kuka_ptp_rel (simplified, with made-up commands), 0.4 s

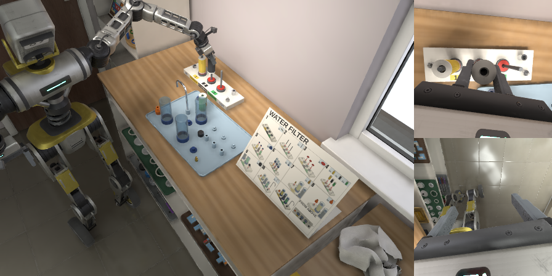R joints -12 112 32 132 -61 89 -129, 288 -283 298, 0 0 -100, 0 -100 0, 110. L joints 59 115 -82 84 -92 52 43, 214 744 171, 17 39 -91, 92 -39 0, 39. Torso joints 452. Base. Camera 1129 -305 1111, -45 50 -74, 74 67 0

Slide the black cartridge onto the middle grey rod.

L: PTP_REL {A1 -1.31, A2 -3.08, A3 -6.19, A4 -1.48, A5 -0.75, A6 -7.23, A7 2.70}
L: GRIP(29.1)
